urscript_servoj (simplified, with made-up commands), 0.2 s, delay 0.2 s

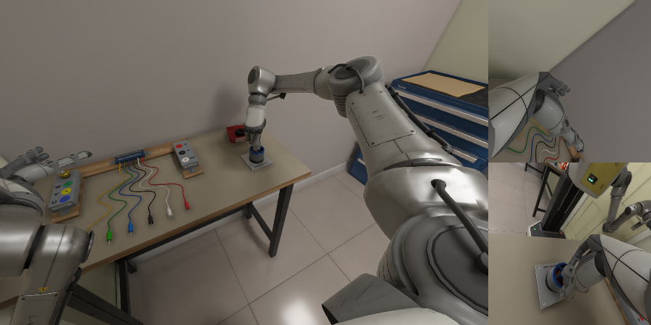R joints 86 58 -107 51 -37 98 42, 635 -351 73, 0 -1 -100, -76 65 0, 12, tips 16 31 122, 18 70 123, 7 49 67, -11 47 60. L joints 25 22 -26 138 -17 -84 132, 616 170 239, 81 -58 -9, -57 -81 15, 104, tips 9 10 133, 25 -112 135, 7 -113 135, -11 -113 131. Torso joints 623. Base. Head -27 41. Camera 130 -40 510, 67 -34 -66, -45 -89 0
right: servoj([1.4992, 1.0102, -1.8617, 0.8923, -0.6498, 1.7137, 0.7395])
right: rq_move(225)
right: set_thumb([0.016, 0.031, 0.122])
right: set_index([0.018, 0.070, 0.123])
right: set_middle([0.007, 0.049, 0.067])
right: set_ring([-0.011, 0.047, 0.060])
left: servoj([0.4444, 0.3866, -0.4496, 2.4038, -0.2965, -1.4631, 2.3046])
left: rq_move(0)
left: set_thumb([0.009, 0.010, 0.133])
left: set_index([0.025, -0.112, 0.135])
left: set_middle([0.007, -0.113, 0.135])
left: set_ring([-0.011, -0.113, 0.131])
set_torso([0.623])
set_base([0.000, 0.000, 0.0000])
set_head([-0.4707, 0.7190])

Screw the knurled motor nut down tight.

right: servoj([1.4918, 1.0085, -1.8494, 0.8850, -0.6501, 1.7186, 0.7399])
right: rq_move(220)
right: set_thumb([0.016, 0.030, 0.122])
right: set_index([0.018, 0.071, 0.123])
right: set_middle([0.007, 0.048, 0.068])
left: servoj([0.4440, 0.3868, -0.4485, 2.4019, -0.2961, -1.4617, 2.3053])
set_base([0.000, 0.000, -0.0001])
